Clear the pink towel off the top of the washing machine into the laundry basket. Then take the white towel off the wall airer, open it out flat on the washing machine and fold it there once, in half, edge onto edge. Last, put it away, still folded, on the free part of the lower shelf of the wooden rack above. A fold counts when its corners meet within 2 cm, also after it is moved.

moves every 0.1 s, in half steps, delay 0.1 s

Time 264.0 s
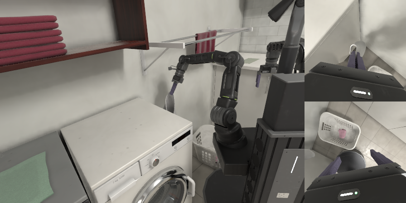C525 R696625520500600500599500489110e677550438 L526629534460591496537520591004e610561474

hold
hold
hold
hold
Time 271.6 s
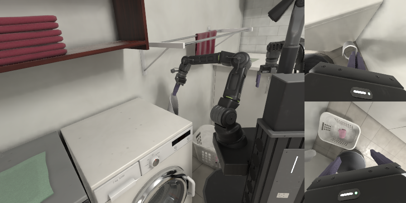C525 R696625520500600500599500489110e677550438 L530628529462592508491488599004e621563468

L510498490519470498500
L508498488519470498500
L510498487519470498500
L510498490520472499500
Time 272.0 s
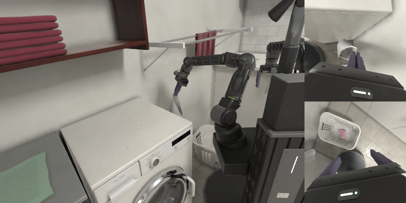C525 R696625520500600500599500489110e677550438 L532628527462592512471476592004e625565467

L510496490520472499500
L510496487519470498500
L508498488519470498500
L505498488519470498500
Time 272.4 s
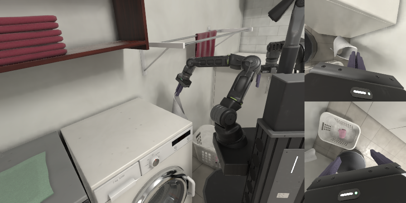C525 R696625520500600500599500489110e677550438 L534628525460590517450463579004e631569466

L504498486517468496500
L502498483515468496500
L499498483515468496500
L499498483515468496500
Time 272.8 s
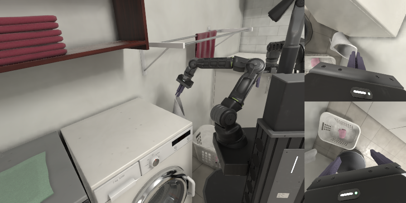C525 R696625520500600500599500489110e677550438 L535628522457589518433455559004e636573466

L498498481513468494500
L496498483513468494500
L496498483513468494500
L498498481515468496500
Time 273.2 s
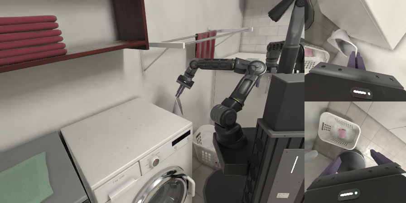C525 R696625520500600500599500489110e677550438 L535628519457588517419453535004e639577468

L499500483515468496500
L499498483513468494500e505510506
L498498481513466494500e500498497
L498498481513466494500e503502500
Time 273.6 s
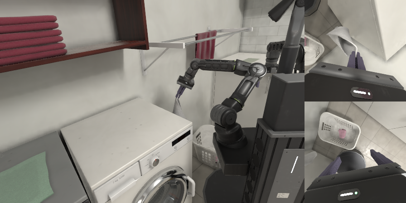C525 R696625520500600500599500489110e677550438 L535628515456588516412454508004e641580470

L499498483512468495500e506512508
L497500484513468497500e504506502
L497498484513470497500e501496492
L499498486512476495500e499496496
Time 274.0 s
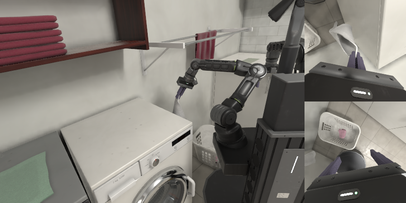C525 R696625521500600500599500489110e677550438 L534628512455588513411458481004e642581470

L500498490507484496500e499498498
L499498493504490499500e499496496
L499498496502494499500
L500498497500498500500
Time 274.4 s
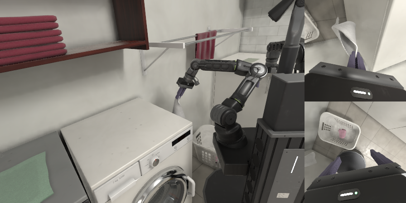C525 R696625520500600500599500489110e677550438 L534628510455588513414462466004e642580469

hold
hold
hold
hold
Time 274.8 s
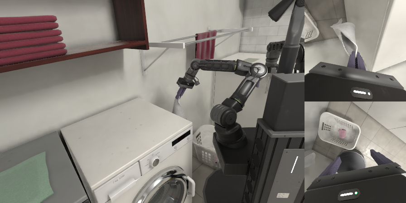C525 R696625520500600500599500489110e677550438 L534628510455589512414462465004e642580469

hold
hold
hold
hold
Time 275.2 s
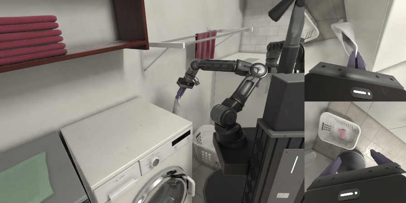C525 R696625520500600500599500489110e677550438 L534628510455589512414462465004e642580469

hold
hold
hold
hold
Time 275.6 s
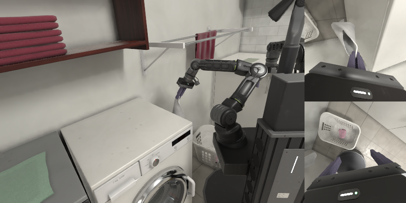C525 R696625520500600500599500489110e677550438 L534628510455589512414462465004e642580469

hold
hold
hold
hold
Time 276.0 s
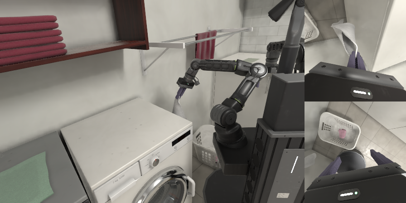C525 R696625520500600500599500489110e677550438 L534628510455589512414462465004e642580469

hold
hold
hold
hold
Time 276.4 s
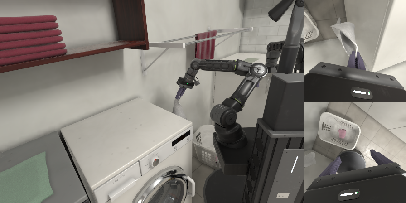C525 R696625520500600500599500489110e677550438 L534628510455589512414462465004e642580469

hold
hold
hold
L491500489499498498500
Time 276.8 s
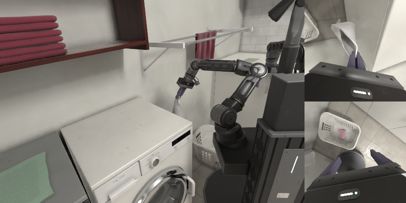C525 R696625520500600500599500489110e677550438 L534628510455589512414462465004e642580469

L482500478497496497500
L469500466496496495500
L455500451492494494500
L443500440489490493500
